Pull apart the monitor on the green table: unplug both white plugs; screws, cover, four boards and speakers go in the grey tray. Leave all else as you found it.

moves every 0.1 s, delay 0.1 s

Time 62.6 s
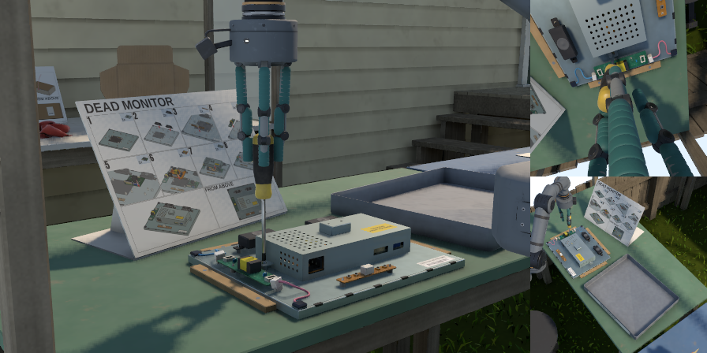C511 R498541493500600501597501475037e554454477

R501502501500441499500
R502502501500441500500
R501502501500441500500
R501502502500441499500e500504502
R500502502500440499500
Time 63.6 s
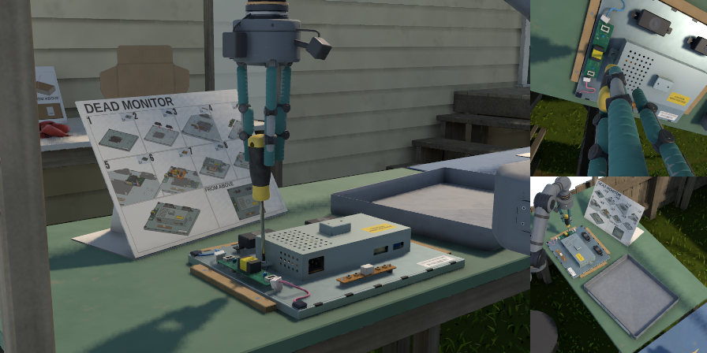C511 R499541494500600500460500592037e554452478

R499502501500441500500
R499502501500441500500
R498502501500445500500
R499502500500465500500
R499502500500487500500
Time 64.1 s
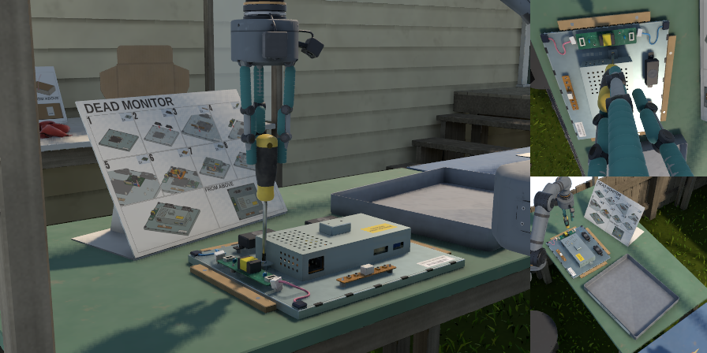C511 R498541494500600500401500512037e553452478

hold
hold
R500498500500525500500e503502500
R501495499500549500500
R501495499500557500500
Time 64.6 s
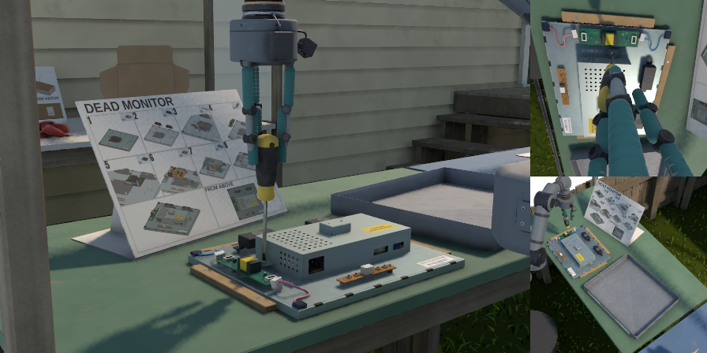C511 R498540494500600500405500532037e554452478

R501498499500559500500
R501500499500559500500
R500500499500558500500
R500499499500558501500e503502500
R500499499500559501500
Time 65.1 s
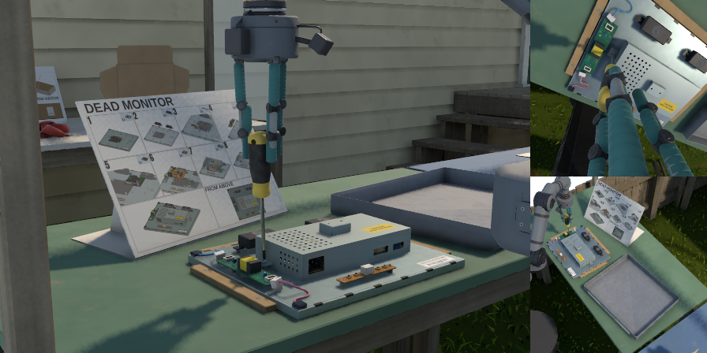C511 R499540494500600500486500599037e554452477

R501500499499560500500
R500500499499559500500
R499500499500558500500
R499500499500559500500e501503500
R499500499500559500500
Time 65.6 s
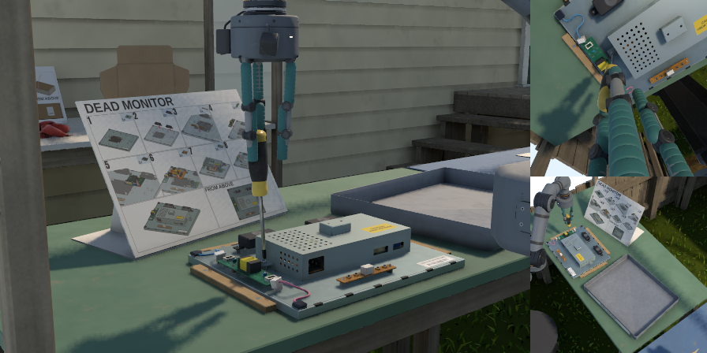C511 R499540493500600500583500556037e554453477

R499500500500559500500
R498500500500559500500
R499500500500559500500
R499499500501558500500e501505500
R499499501501558500500
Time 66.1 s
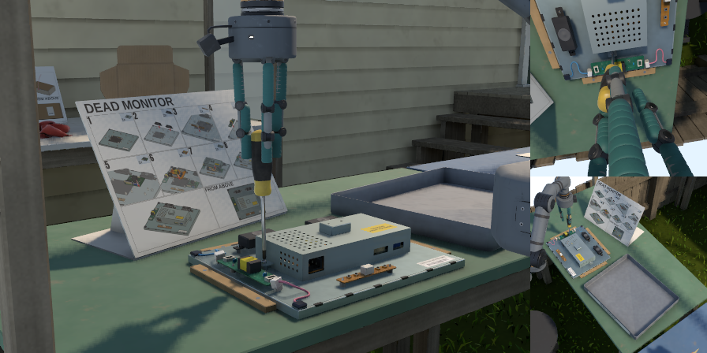C511 R498540493500600500586499449037e554454478

R500500501500559500500
R500500501500559501500
R500500501500559500500
R500500501500555500500
R499500501500534500500
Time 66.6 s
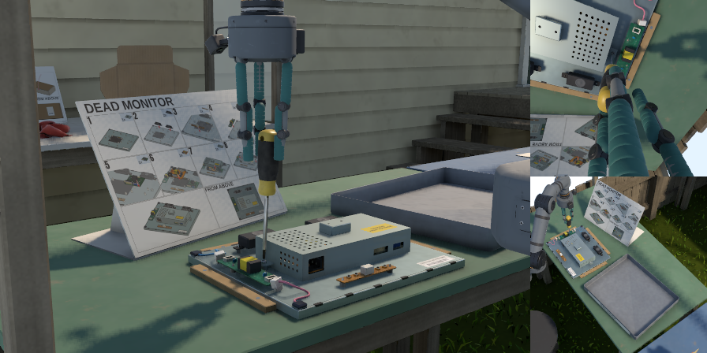C511 R498539493500600500492500400037e554456478

R500500500
R500500499500502500500
hold
hold
R500503501
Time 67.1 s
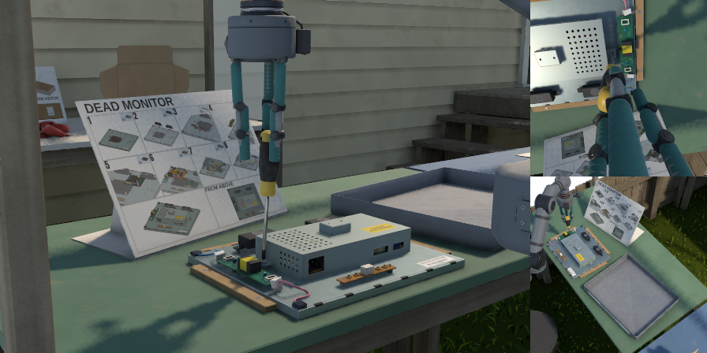C511 R498540493500600500472500404037e554456478

R500506501500496500500
R500505500500475500500
R500503499500453500500
R500502499500443500500
R501502499500441500500e500501500
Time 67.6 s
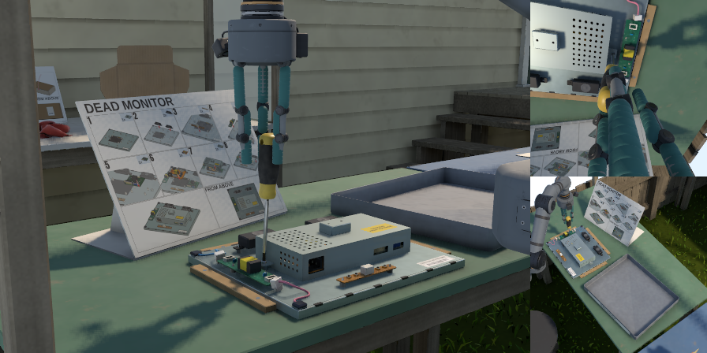C511 R498541493500600500519500402037e554455478

R501502499500440500500
R501502499500441500500
R501502500500440499500
R501502500500441499500
R501502501500440499500
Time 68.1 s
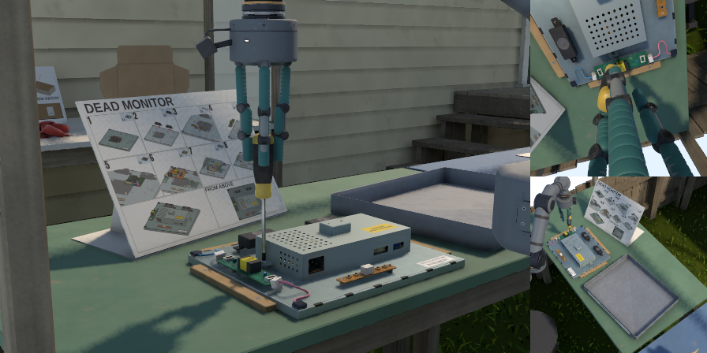C511 R498541493500600500597500475037e554454477

R502502501500440500500
R502502501500441500500
R501502501501441500500
R500502501501440499500e499502500
R500502502501440499500
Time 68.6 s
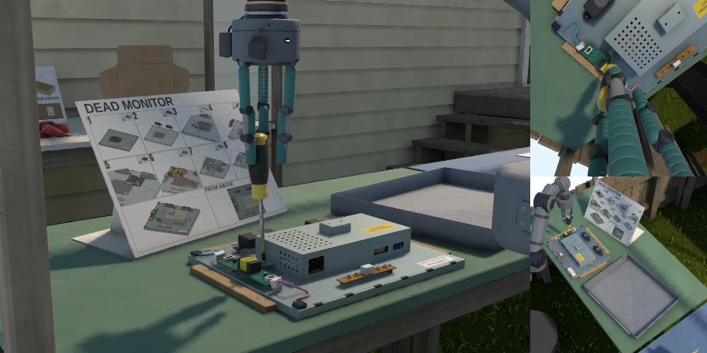C511 R499541493499600500565500576037e554453477

R501502502500441500500
R500502502500440500500
R499502501501440500500
R499502501501440500500
R499502501501441500500
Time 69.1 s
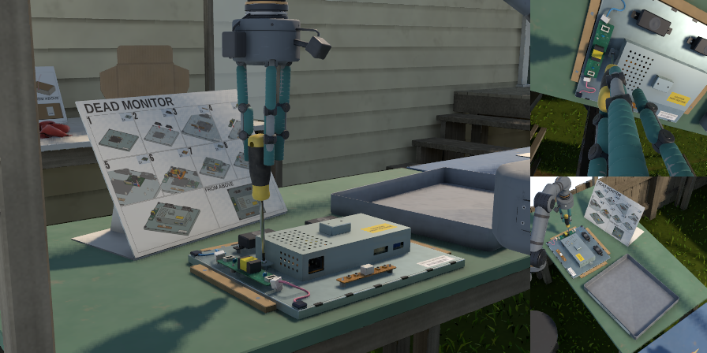C511 R499541494499600500460500592037e554452478

R499502501500441500500
R498502501500440500500e499503501
R498502501500444500500
R499502500501465500500
hold
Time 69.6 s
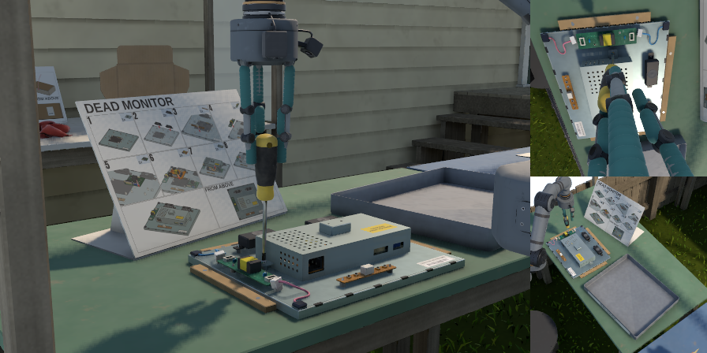C511 R498541494500600499401500511037e553452478

R500502500500498500500
hold
hold
R500498500500524500500
R501495500500549500500
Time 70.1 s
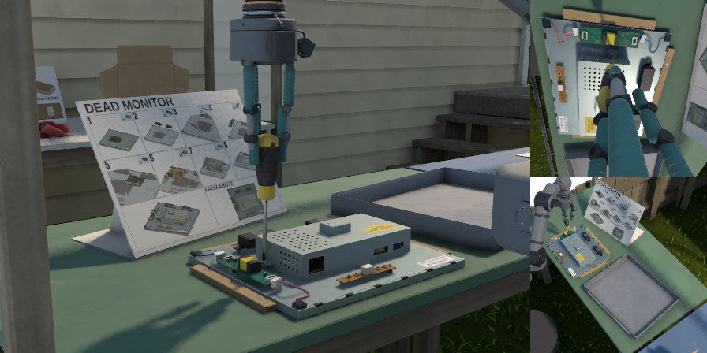C511 R498541494500600500401500511037e553452478

R501495499500558500500
R501498499500559500500
R501500499500559500500e502502500
R500500499500558500500
R500499499500559500500
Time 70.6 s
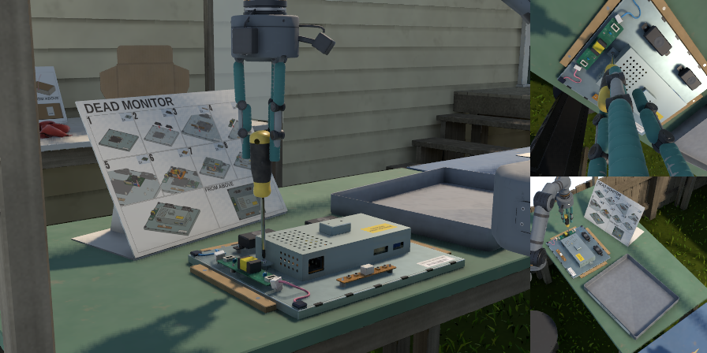C511 R499540494500600500465500594037e554452477

R500499499500559501500
R500500499500559501500
R500500499499559500500e501503501
R500500499499559500500
R499500500500558500500
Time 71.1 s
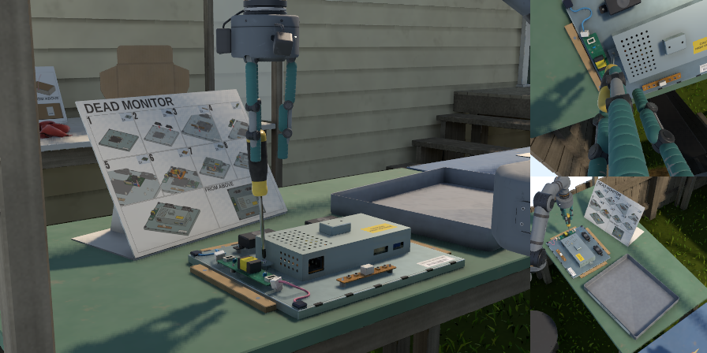C511 R499539493500600500569500572037e554453477

R499500499500559500500
R499500499500559500500e500505501
R499500500500559500500
R499499501501558501500
R499500500500559501500
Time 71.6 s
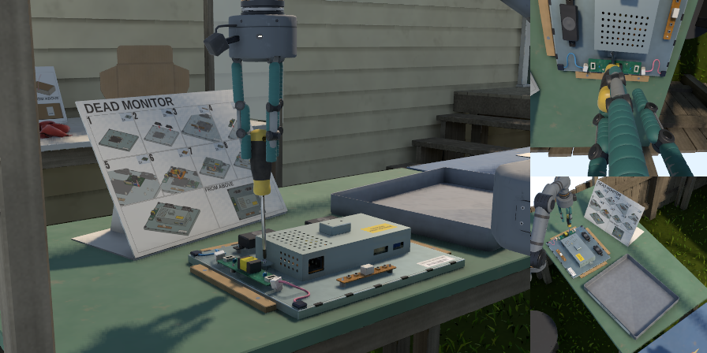C511 R498539493500600500595500470037e554454478

R499500500500559500500
R500500501500559500500
R500500501500558500500
R500499501500559500500e500505501
R500499501500555500500
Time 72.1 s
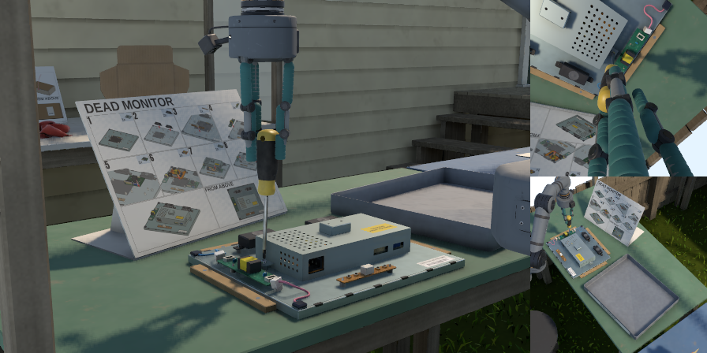C511 R498539493500600500515500401037e554455478

R500500501500534500500
hold
R500500499500502500500
hold
hold
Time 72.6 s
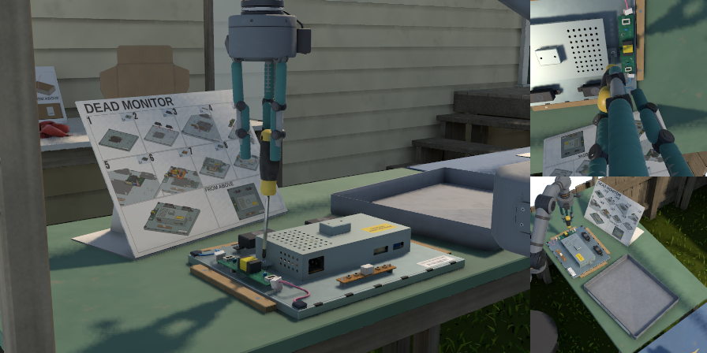C511 R498539494500600500473500404037e554456478

R500503501
R499507501499496500500
R499506499500476500500
R500502498500454500500
R500502499500442500500
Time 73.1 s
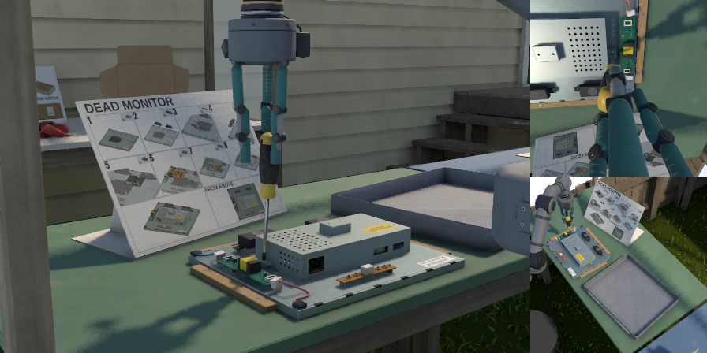C511 R498541494500600500497500400037e554456478

R500502499500440500500
R501502499500440500500
R501502500500441500500
R501502500500441499500
R501502500500441499500e500502500
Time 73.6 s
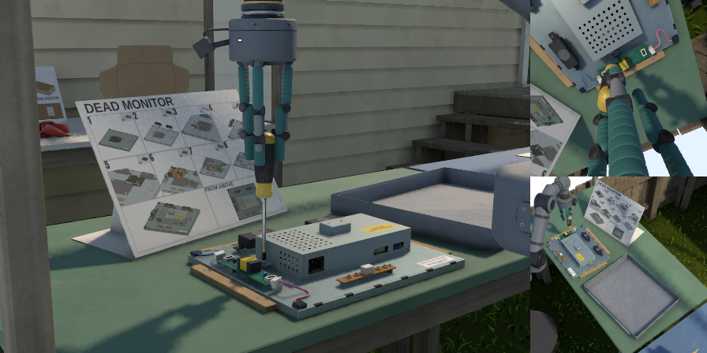C511 R498541493500600500589500454037e553454477

R501502500500440500500
R502502501500440500500
R501502501500441500500
R500502501501441500500
R500502501501441500500
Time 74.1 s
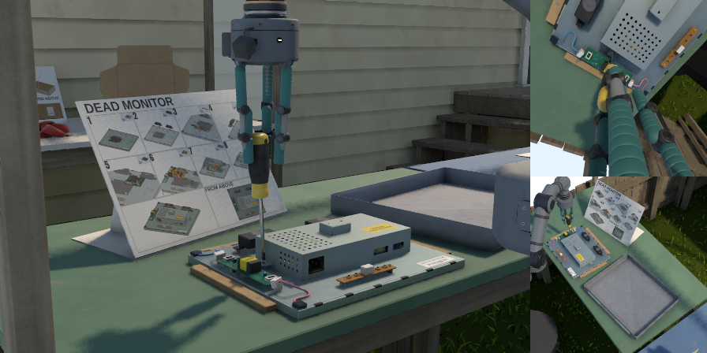C511 R499541493500600500581500559037e554453477

R500502501501440500500
R500502502500440500500
R499502502500440500500
R499502501501441500500e500502500
R499502501501440500500
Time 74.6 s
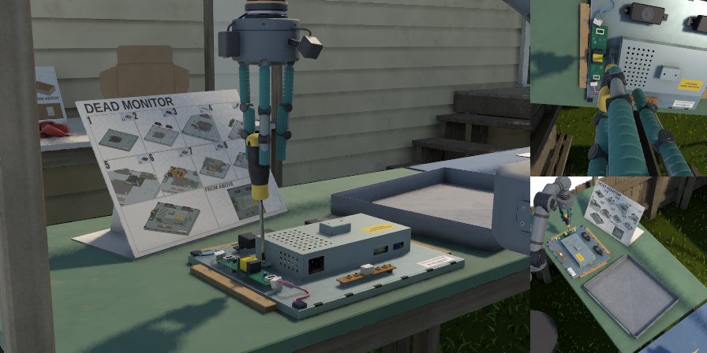C511 R499541494500600500481500598037e554452477

R499502502500440500500
R499502501500441500500
R499502500501441500500
R499502500501445500500
R499502500500465500500
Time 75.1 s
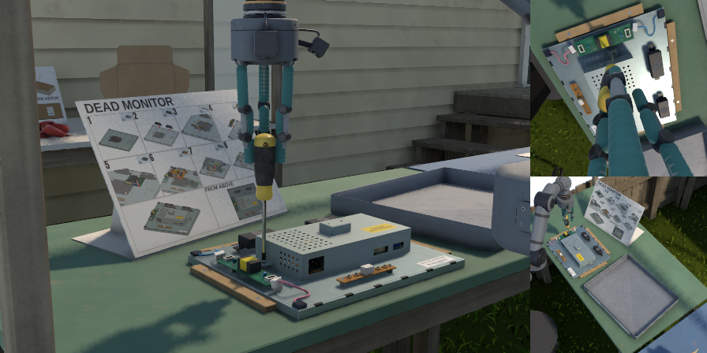C511 R499541494500600500404500527037e553452478

R499502501
hold
hold
R500498500500524500500
R500495500500549500500e504501500
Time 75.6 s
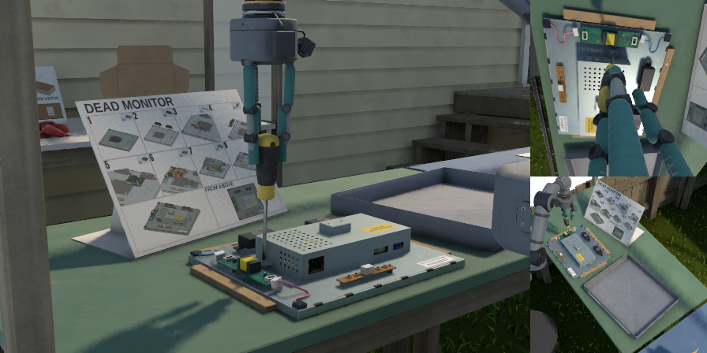C511 R498541494500600500401500512037e553452478

R501495500500558500500
R502498499500559500500
R500500499500559501500
R499500499500559500500
R501499499499559500500
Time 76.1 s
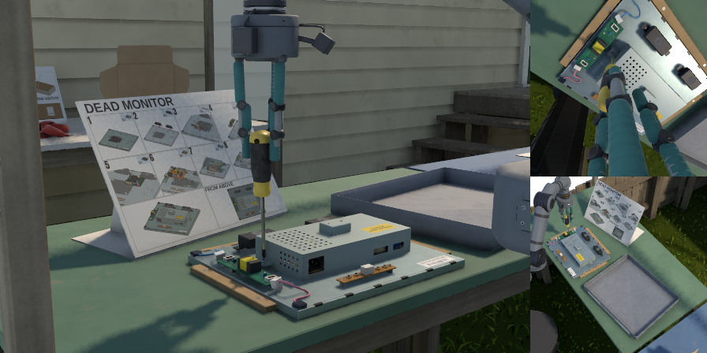C511 R499539494500600500465499594037e554452477

R501499499500559500500
R500500500500558500500e502503500
R499500499500559500500
R499500499500558501500
R500500499500559501500
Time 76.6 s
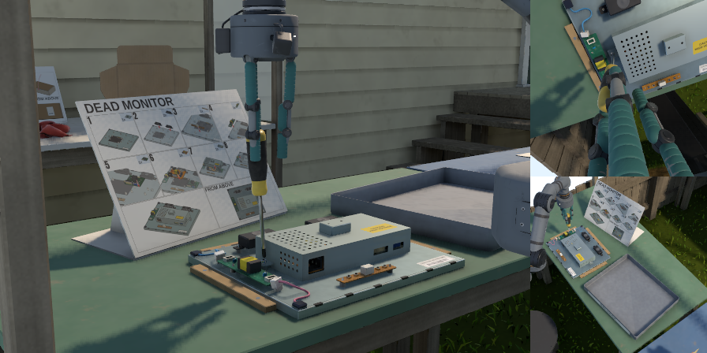C511 R498539493500600500569500572037e554453477

R500500499500559500500
R499500500500559500500e499505501
R499500500500559500500
R500499500500559500500
R499499500500559501500
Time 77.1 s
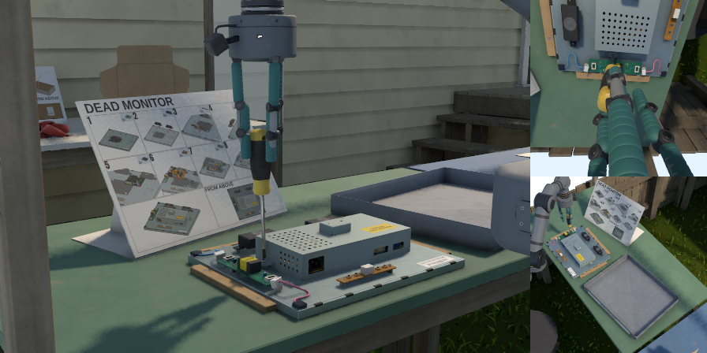C511 R498539493501600500595500470037e554454477

R499500501500559500500
R499500501500558500500
R499500501500558500500
R500500501500559500500e502504501
R500500501500555500500
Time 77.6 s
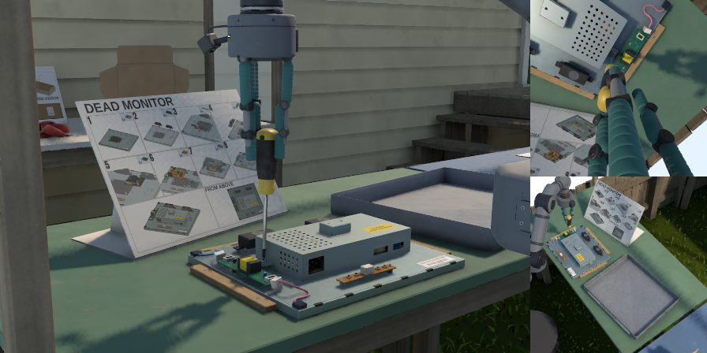C511 R498539493500600500515500401037e554455478

R500499500500534500500
R500500500500512500500
R500500500
hold
R500500500
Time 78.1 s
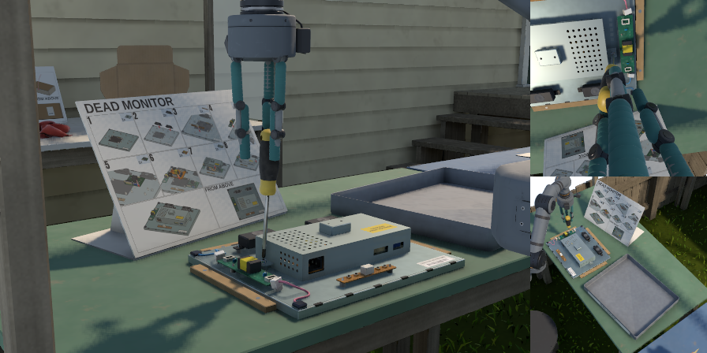C511 R498539494500600500473500404037e554456478

R500504499
R501507499500496500500
R501505500500476500500
R500502499500453500500
R500502499500443499500
R500502499500441499500
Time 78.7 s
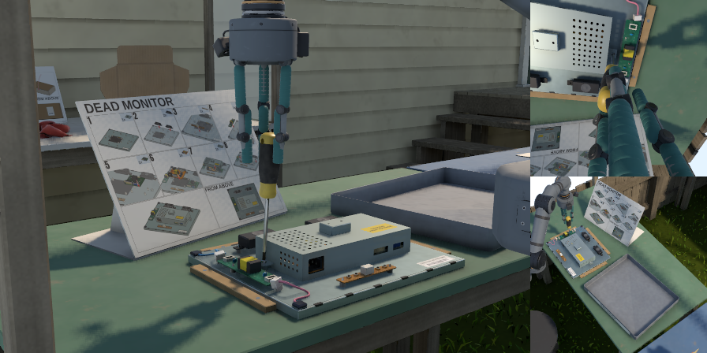C511 R498541493500600500519500402037e554455478

R501502499500440500500e500501500
R502502500500441500500
R502502500500441500500
R501502500500440499500
R500502500500440499500
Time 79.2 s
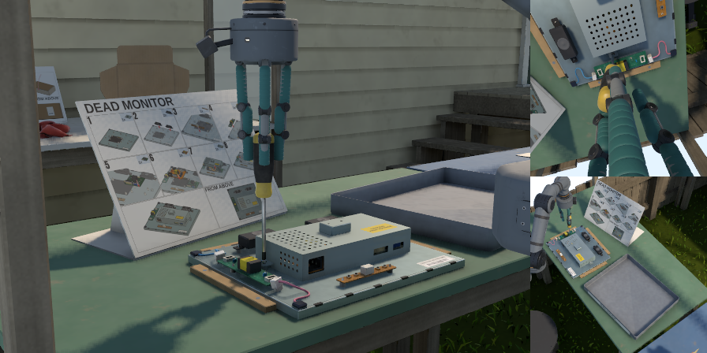C511 R498541493500600500597501474037e554454477

R501502501500440499500
R501502501500441500500
R501502501500441500500
R500502501501441500500
R500502501501441500500e501501500
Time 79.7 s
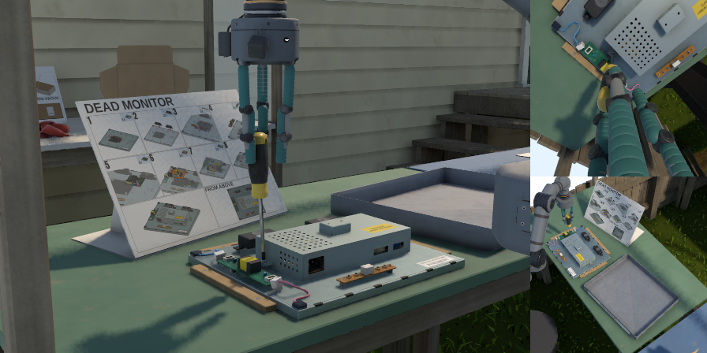C511 R499541493499600500565500576037e554452477

R500502501501440500500
R500502502500440500500
R499502502500440499500
R499502501501440499500
R499502500501440500500
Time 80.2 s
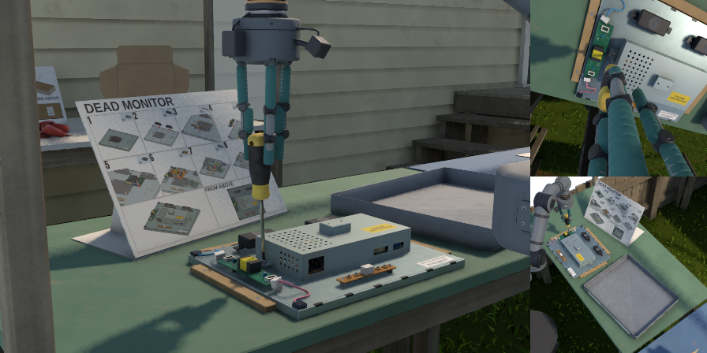C511 R499540494500600500460500592037e554452477

R499502501500440500500
R499502501500441500500e499503501
R499502500500445500500
R499502500500465500500
hold
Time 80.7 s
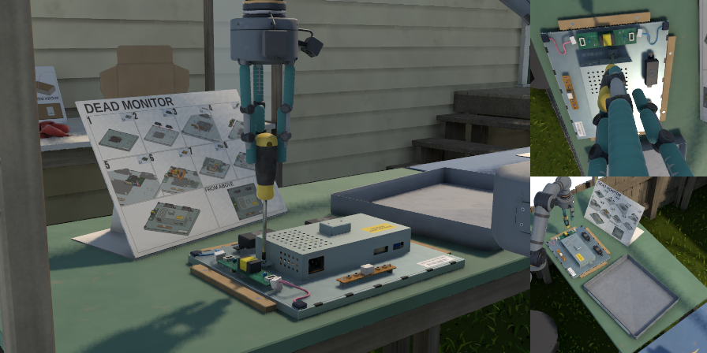C511 R498540494500600500401500511037e553452478

R500502500500498500500
R500502500
R500502500500504500500
R500499500500524500500
R500495500500547500500
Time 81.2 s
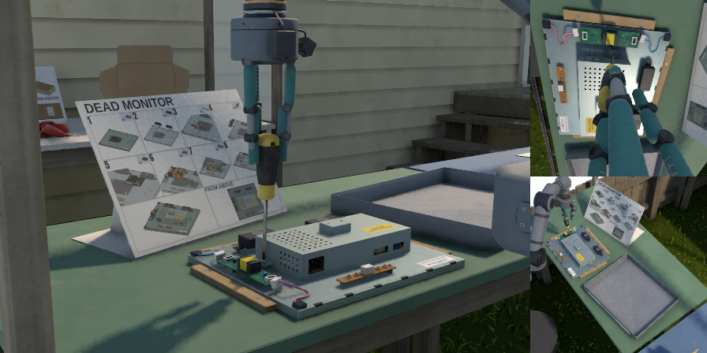C511 R498540494500600500401500514037e554452477

R500495500500557500500
R501497499500558500500
R501500499500559500500e502502500
R500500499499559500500
R500500499499558501500
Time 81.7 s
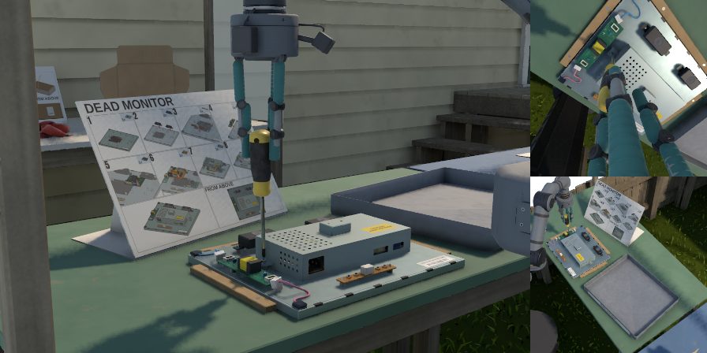C511 R499539494500600501465500594037e554452477

R500500500500559501500
R500499499500559500500
R500499499500559500500e500503500
R500500499500559500500
R500500499500559500500
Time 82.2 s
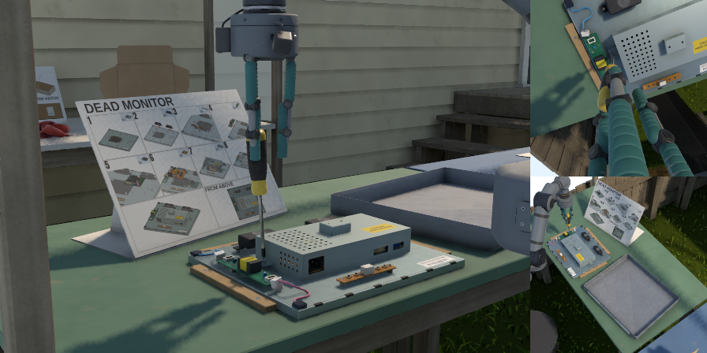C511 R499539493500600501569499572037e554453477

R499500500500559500500
R499500500500559501500
R499500500500558501500
R500499500500558500500e500505501
R499499500500559500500
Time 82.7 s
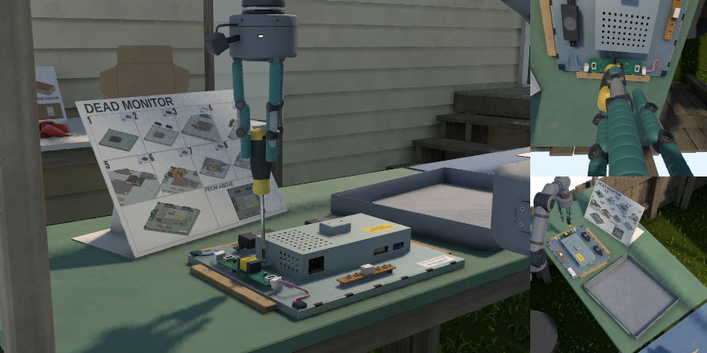C511 R498539493500600500595500470037e554454477

R499500500500559500500
R500500500500559500500
R500500501500559500500
R500500501500559500500
R500500501500555500500
